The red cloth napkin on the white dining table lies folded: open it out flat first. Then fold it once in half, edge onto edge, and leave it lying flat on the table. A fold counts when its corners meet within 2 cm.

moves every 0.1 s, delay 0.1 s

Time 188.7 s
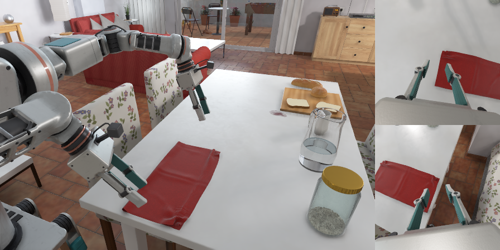C530 R469610364557582508514500401050e400550281 L515611469535593487465500406050e421552523

hold
hold
hold
hold
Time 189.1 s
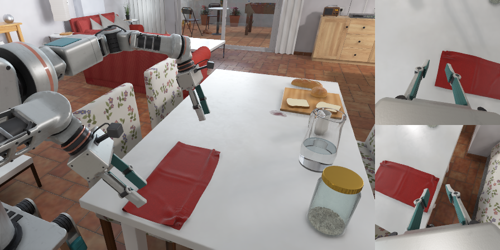C530 R469610363557582508514499401050e400550280 L515611468535593487465500406050e421552523

hold
hold
hold
hold
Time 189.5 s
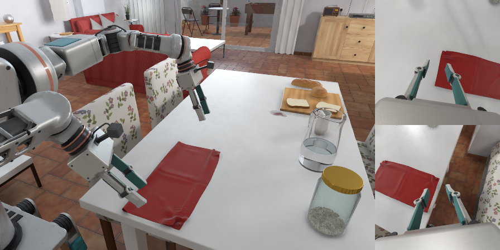C530 R469610363557582508514499401050e400550280 L515611468535593487465500406050e421552523

done
